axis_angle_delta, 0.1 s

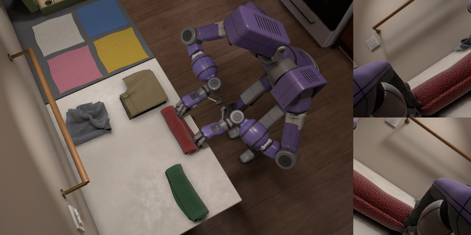R 486 -71 829, 62 4 -79, 79 1 62, 0, tips 15 37 125, 21 51 126, 9 53 126, -13 47 122. L 483 90 829, 61 -2 -79, -79 -1 -61, 0, tips 15 -38 125, 23 -51 126, 8 -51 126, -12 -47 122. Base. Camera 862 623 2415, -20 -39 -90, -89 46 0

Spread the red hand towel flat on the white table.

right position: -0.4 -0.1 0.2; rotation: -0.03 1.00 0.00 1.1; thumb: 0.3 2.1 -1.0; index: -0.1 -0.7 -0.5; middle: -0.4 -0.2 -0.3; ring: -0.2 1.4 0.3
left position: -0.4 -0.1 0.3; rotation: -0.25 0.97 0.00 1.0; thumb: 0.3 -2.1 -1.0; index: -0.3 0.8 -0.5; middle: -0.3 0.0 -0.3; ring: -0.2 -1.4 0.2
base: 0.0 0.0 0.0
